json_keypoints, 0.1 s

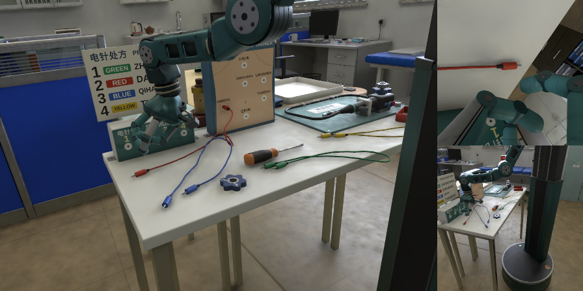R 488 -183 52, 47 28 -84, 72 42 54, 33, tips 0 29 107, 19 11 136, -20 11 136. Base. Camera 231 481 348, 11 -92 -39, -99 -8 -7
{"arm": {"points": [431.3, -216.5, 152.5, 468.4, -194.6, 37.4, 506.7, -172.2, 66.2], "thumb": [0.0, 29.5, 106.6], "index": [19.3, 11.1, 136.5], "middle": [-19.5, 11.3, 136.5]}, "base": [0.0, 0.0, 0.000]}

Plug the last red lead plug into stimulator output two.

{"arm": {"points": [430.2, -213.2, 131.1, 466.4, -192.5, 15.6, 505.1, -170.2, 43.8], "thumb": [0.0, 29.4, 106.2], "index": [19.2, 11.1, 136.6], "middle": [-19.4, 11.2, 136.6]}, "base": [0.2, 0.0, 0.000]}
